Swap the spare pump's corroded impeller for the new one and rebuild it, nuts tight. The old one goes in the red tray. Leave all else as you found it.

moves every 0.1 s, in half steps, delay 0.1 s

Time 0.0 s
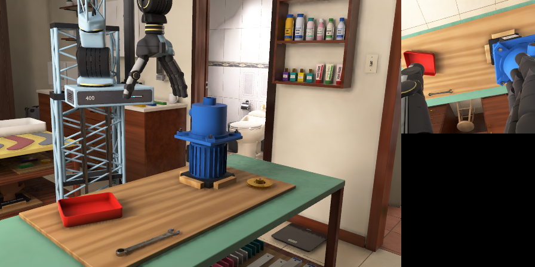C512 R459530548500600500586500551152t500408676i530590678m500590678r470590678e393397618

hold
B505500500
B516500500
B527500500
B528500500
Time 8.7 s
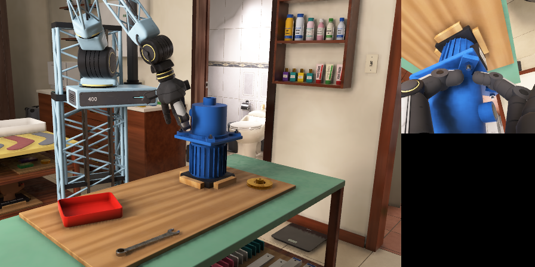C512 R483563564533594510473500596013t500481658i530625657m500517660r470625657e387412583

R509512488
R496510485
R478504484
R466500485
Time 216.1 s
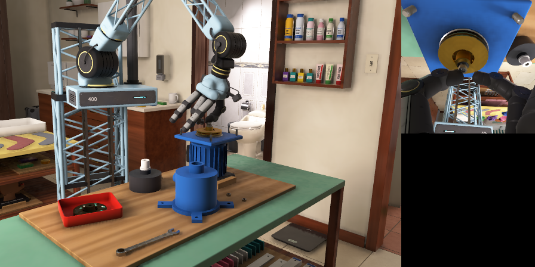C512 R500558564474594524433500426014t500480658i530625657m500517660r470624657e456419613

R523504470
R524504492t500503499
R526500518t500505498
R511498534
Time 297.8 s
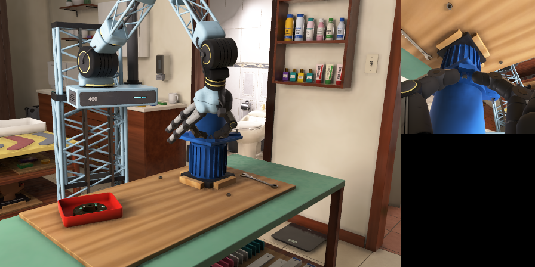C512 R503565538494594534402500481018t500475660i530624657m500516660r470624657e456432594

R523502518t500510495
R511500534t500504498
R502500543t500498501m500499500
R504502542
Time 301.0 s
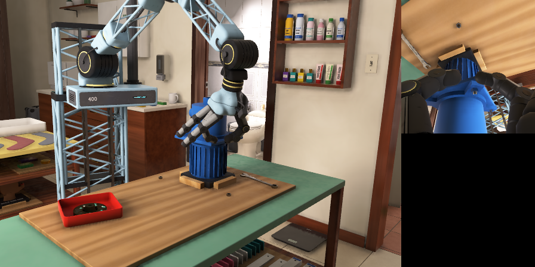C512 R512569530485596523407494464022t500476658i530624657m500522660r470624657e463439594

R523610488487480500500
R523606490487480500500
R521600492487482500500
R515578494489486498500
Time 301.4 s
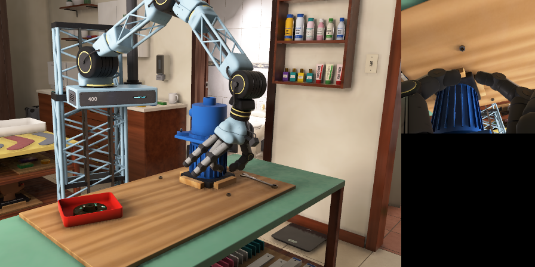C512 R517592527481597513413490451022t500476658i530624657m500522660r470624657e472453592

R510550497492490499500
R504522499
hold
R499500498
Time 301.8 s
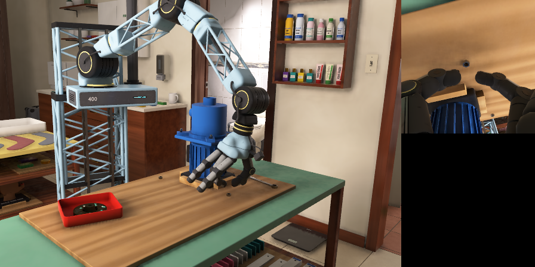C512 R519601527481598507416488446022t500476658i530624657m500522660r470624657e476460592

hold
hold
hold
R500508500500498500500
R500518500
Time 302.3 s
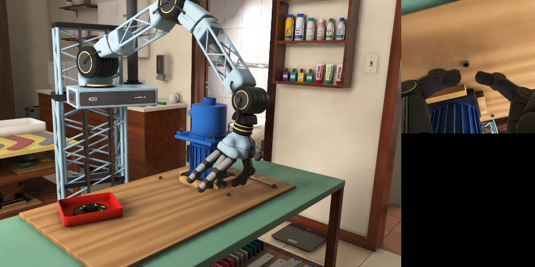C512 R519601527481598507416488447022t500476658i530624657m500522660r470624657e476459592

R499528498500498500500
R499530498499498498500
R499528498
R500520500
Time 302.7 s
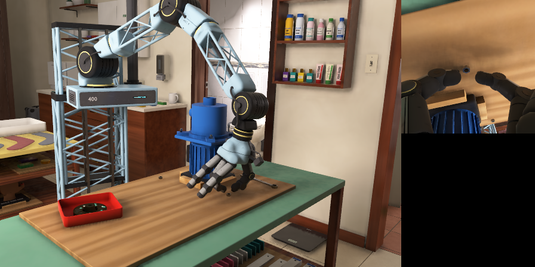C512 R519606526481598507417488445022t500476658i530624657m500522660r470624657e477463591

R500510500
hold
Rt500499501
hold
Rt500502502m500498500
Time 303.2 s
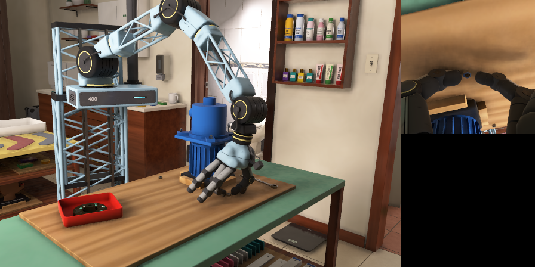C512 R519608526482598506417488445022t500477657i530624657m500522660r470624657e478464591

Rt500504502m500495500
Rt500504501
Rt500504501m500495500
Rm500495500
Rt500502501m500495500
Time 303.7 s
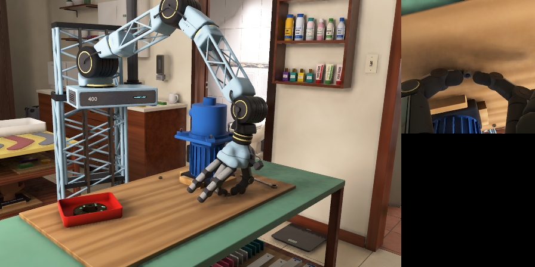C512 R519608526482598506417488445013t500480657i530624657m500517660r470624657e477464591

Rt500503501m500495500
Rm500495500
Rt500499500m500499499
Rt500500499i500498502m500497498r500498502
Rt500501498i500493506m500495496r500493506
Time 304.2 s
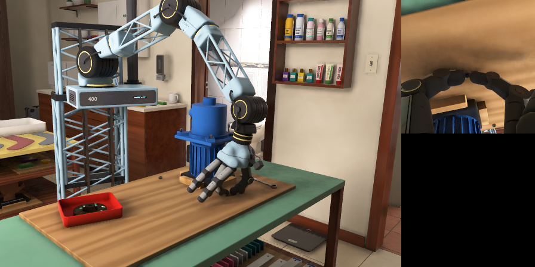C512 R519608526482598506417488445007t500483658i530624657m500513661r470624657e477464591

R498500501m500496498
R498492501t500503500i500492506m500496499r500492506
R500482500i500492506r500492506
R501470502500498500500t500503499i500492506r500492506
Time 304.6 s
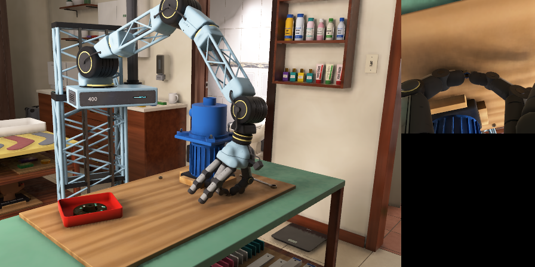C512 R519608526482598506417488445006t500482657i530618663m500511659r470618663e477463591

R506450505500490500500t500502499i500492505m500497499r500492505
R511430512500478500500i500493504r500494504
R520410523500464500500i500497502r500497502
R525400536501452502500i500501500r500501500e480430537
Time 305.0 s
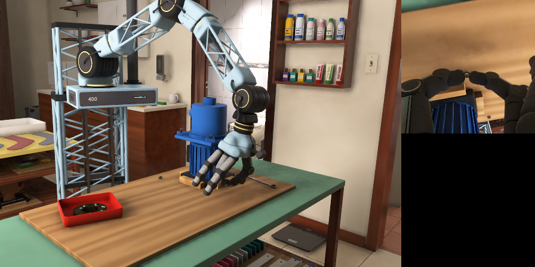C512 R520598527482598505422488439005t500483658i530608669m500512660r470608669e476457594

R527396547500446503500i500502499r500502499
R524400552500444503500
R521404559500444500500t500503499
R518408564500444500500i500498501m500496498r500499500
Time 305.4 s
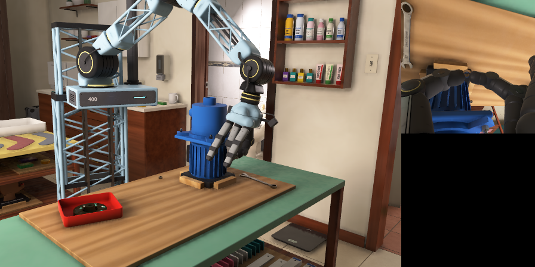C512 R525577536480598497449488415005t500483658i530609669m500512660r470610669e471441603

R514412572501444502500t500503498i500496502m500495498r500497501
R510424577501444502500t500504498i500494503r500496502
R504452582501444502500i500494503r500494504
R494480582500448500500r500494503
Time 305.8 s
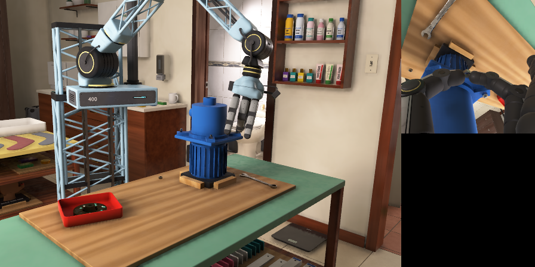C512 R529559550483598490488488402005t500483658i530606670m500512660r470607670e464425615

R493502568501462502500i500497502r500495503
R492510546501476502500
R496510521
R498504507502496499500
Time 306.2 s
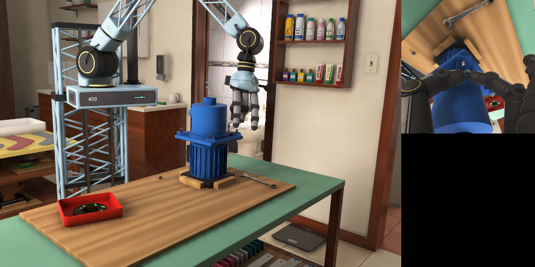C512 R528557564487598485517487402005t500483658i530601673m500512661r470601673e459418622

Rt500502498i500501499m500496498r500501499
Ri500505498r500504497
Ri500507496r500506496
R500502500t500502499i500506496r500507496
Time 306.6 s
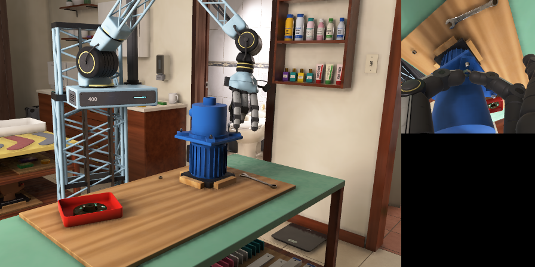C512 R528558565487598485519488403005t500483658i530602673m500512661r470602673e459417622

R500504497503500500500i500504497
R501508494508500501500
R502512493508502501500i500503499r500502499
R501512494506500501500
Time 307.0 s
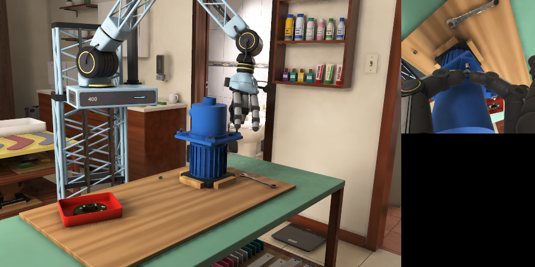C512 R528559565487598488519490402005t500483658i530608669m500512661r470608669e459419620

R500512500504500499500
R500512500
R499514498
R500512500
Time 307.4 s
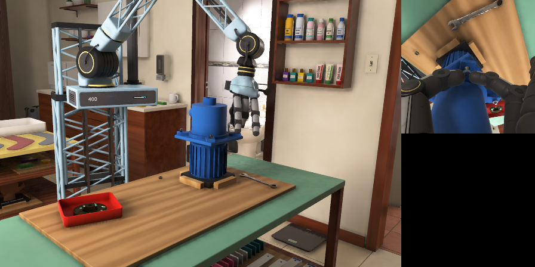C512 R528561564487599491519494402005t500483658i530611668m500511661r470610668e460421617

R500508500i500501499r500501500
hold
hold
Rt500501499i500499500m500498499r500499500
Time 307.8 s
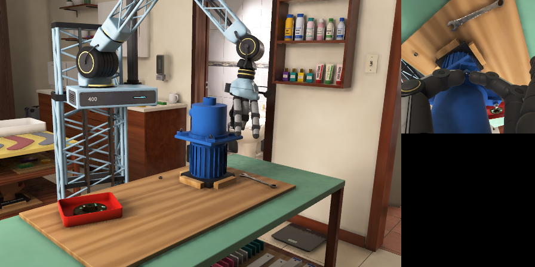C512 R528563564487599491519494402005t500483658i530611668m500511660r470611668e461421617

Rt500501500i500499501m500500501
Rt500499500m500501500
R500502500
Rt500498500m500502500
Rt500498500m500502500
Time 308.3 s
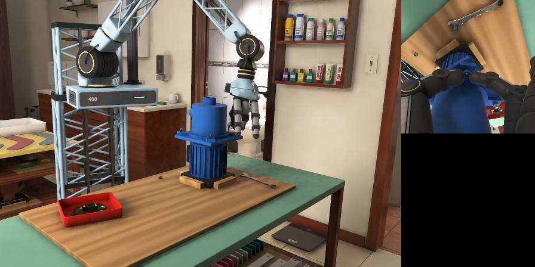C512 R528563564487599491519494402006t500482658i530611668m500512660r470610668e461421617

Rt500496500m500504500
Rt500498500i500502499r500502499
Rt500499500i500508494m500504500r500508495
Rt500501500i500510492m500502500r500511492
R494498499500500507500i500506495r500510492
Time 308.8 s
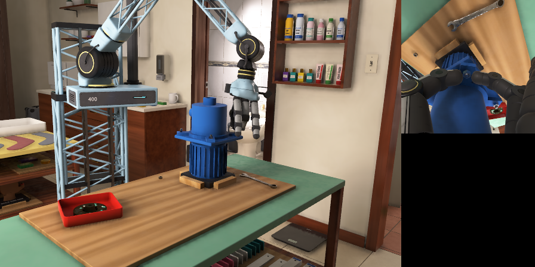C512 R528564564487599491519494402013t500479658i530614666m500516660r470613666e461421617

R487496500502500519500i500506495r500507494
R484496499502500526500t500501500r500505496
R484498499504502525500
R487498500503502520500i500505496
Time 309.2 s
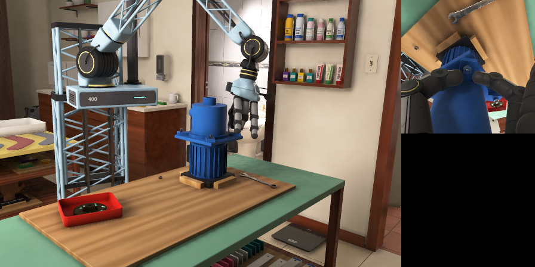C512 R526563564476597492519497402014t500480658i530617663m500517660r470623658e464424617

R490498497502500513500i500505496
R496502495500498507500i500505496
R498508487i500504496
R505512486
